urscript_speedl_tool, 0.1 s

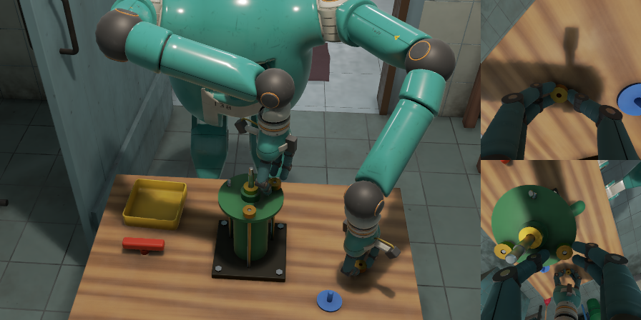R 62 842 863, 2 100 4, 48 -5 88, 34, tips 0 -26 145, 12 25 146, -12 25 146. L 252 1031 794, 11 99 12, -67 16 -72, 15, tips 0 16 144, 12 -16 146, -12 -16 146. Base. Camera 1049, 0 67 74, 100 1 0

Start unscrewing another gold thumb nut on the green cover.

speedl(in_tool([0.003, 0.004, 0.010, 0.00, 0.00, 0.00]), a=5) # right
rq_move(186) # right
set_thumb([0.000, 0.000, 0.000]) # right
set_index([0.000, 0.000, 0.000]) # right
set_middle([0.000, 0.000, 0.000]) # right
speedl(in_tool([0.000, 0.000, 0.000, 0.00, 0.00, 0.00]), a=5) # left
rq_move(255) # left
set_thumb([0.000, 0.000, 0.000]) # left
set_index([0.000, 0.000, 0.000]) # left
set_middle([0.000, 0.000, 0.000]) # left
set_base([0.000, 0.000, 0.00])
